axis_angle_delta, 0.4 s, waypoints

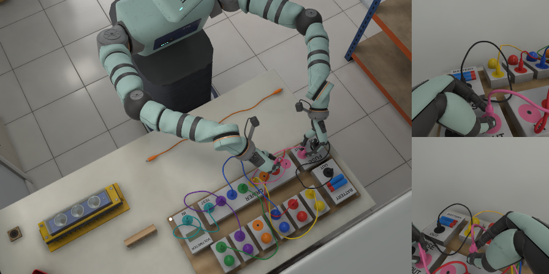R 770 21 988, 0 63 -78, 100 1 0, 1, tips 11 29 105, 13 49 106, 5 37 56. L 770 152 904, 11 -61 -78, -98 -18 0, 5, tips 14 -27 104, 14 -50 105, 6 -38 53. Base. Camera 1042 -359 2180, -34 18 -92, 49 87 -1

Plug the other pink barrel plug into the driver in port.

right position: 0.0 0.0 0.0; gripper: 0.0; thumb: 0.0 0.6 -0.2; index: 0.1 -0.7 -0.2; middle: 0.0 0.0 -0.1
left position: -0.6 2.9 2.4; gripper: 1.0; thumb: -0.1 0.4 0.0; index: -0.1 -0.4 0.0; middle: 0.0 0.1 0.7
base: 0.0 0.0 0.0
